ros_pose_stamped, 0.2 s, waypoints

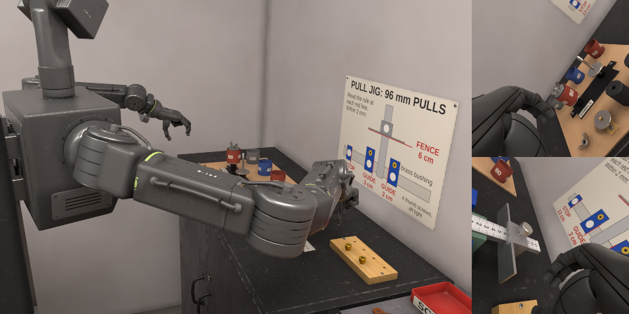R 623 -273 91, 24 -2 -97, 84 50 20, 28, tips 13 19 104, 20 59 105, 5 59 105, -9 34 56, -18 33 50. L 513 379 161, 32 12 -94, -90 36 -26, 53, tips 12 -6 104, 20 -72 105, 5 -72 106, -8 -34 56, -18 -33 50. Base. Camera -132 -867 561, 55 77 -33, 81 -58 2
right_pose: {position: {x: 0.6225, y: -0.2726, z: 0.0911}, orientation: {x: 0.495, y: 0.860, z: 0.052, w: 0.110}}
right_gripper: {position: 0.0279}
right_thumb: {thumb_x: 0.0129, thumb_y: 0.0186, thumb_z: 0.1042}
right_index: {index_x: 0.0201, index_y: 0.0589, index_z: 0.1048}
right_middle: {middle_x: 0.0052, middle_y: 0.0595, middle_z: 0.1053}
right_ring: {ring_x: -0.0086, ring_y: 0.0336, ring_z: 0.0557}
right_little: {little_x: -0.0176, little_y: 0.0329, little_z: 0.0500}
left_pose: {position: {x: 0.5127, y: 0.3790, z: 0.1608}, orientation: {x: -0.565, y: 0.807, z: -0.044, w: 0.168}}
left_gripper: {position: 0.0534}
left_thumb: {thumb_x: 0.0124, thumb_y: -0.0061, thumb_z: 0.1045}
left_index: {index_x: 0.0198, index_y: -0.0722, index_z: 0.1053}
left_middle: {middle_x: 0.0054, middle_y: -0.0721, middle_z: 0.1056}
left_ring: {ring_x: -0.0080, ring_y: -0.0337, ring_z: 0.0557}
left_little: {little_x: -0.0178, little_y: -0.0329, little_z: 0.0502}
base: {forward: 0.0000, left: 0.0000, turn_left: 0.000}

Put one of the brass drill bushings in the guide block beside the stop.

right_pose: {position: {x: 0.6144, y: -0.3120, z: 0.0606}, orientation: {x: 0.286, y: 0.958, z: 0.002, w: 0.018}}
right_gripper: {position: 0.0292}
right_thumb: {thumb_x: 0.0128, thumb_y: 0.0187, thumb_z: 0.1050}
right_index: {index_x: 0.0201, index_y: 0.0598, index_z: 0.1056}
right_middle: {middle_x: 0.0052, middle_y: 0.0590, middle_z: 0.1051}
right_ring: {ring_x: -0.0087, ring_y: 0.0336, ring_z: 0.0558}
right_little: {little_x: -0.0180, little_y: 0.0328, little_z: 0.0494}
left_pose: {position: {x: 0.5129, y: 0.3791, z: 0.1605}, orientation: {x: -0.565, y: 0.807, z: -0.044, w: 0.168}}
left_gripper: {position: 0.0541}
left_thumb: {thumb_x: 0.0125, thumb_y: -0.0050, thumb_z: 0.1046}
left_index: {index_x: 0.0198, index_y: -0.0724, index_z: 0.1053}
left_middle: {middle_x: 0.0054, middle_y: -0.0723, middle_z: 0.1056}
left_little: {little_x: -0.0177, little_y: -0.0332, little_z: 0.0490}
base: {forward: -0.0004, left: 0.0001, turn_left: 0.000}
